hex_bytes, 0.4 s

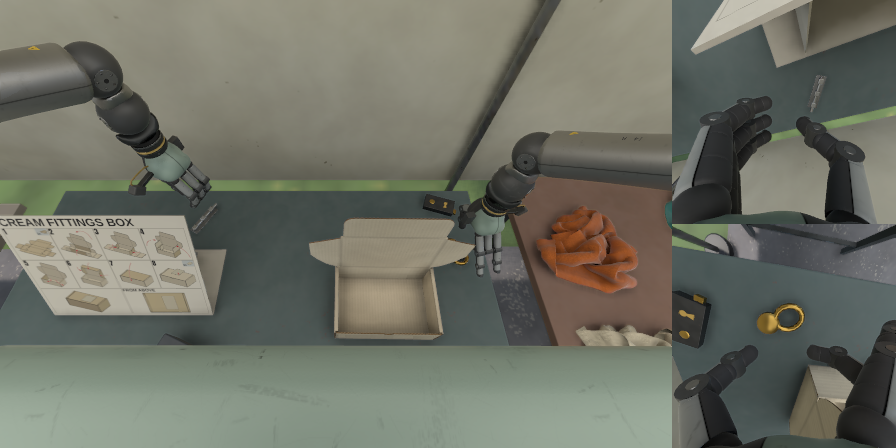R 355 714 364, 0 100 -3, 22 -3 -97, 53, tips 0 -39 137, 23 102 129, 0 32 131, -23 103 129. L -350 583 419, 7 100 -2, -92 7 39, 28, tips 0 24 145, 23 -22 147, 0 -22 147, -23 -22 146. Base. Head 0 60. Camera 1614, 0 87 50, 100 0 0

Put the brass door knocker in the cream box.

7D06F38087F781367B9E78008137E6800800800800800800800800800719B6FA6F7C982E89BC69800800800800800800800800800800800800800800800800800
